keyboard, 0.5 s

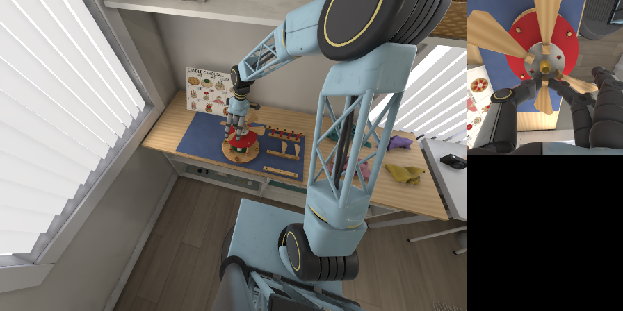R 17 660 592, -8 100 -6, -25 -8 -97, 7, tips 0 -17 176, 30 95 176, 0 13 178, -30 95 176. Base. Camera 899, 0 86 51, 100 0 0

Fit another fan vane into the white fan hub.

> r1 z5 thumb 0 -7 2 middle 0 11 4
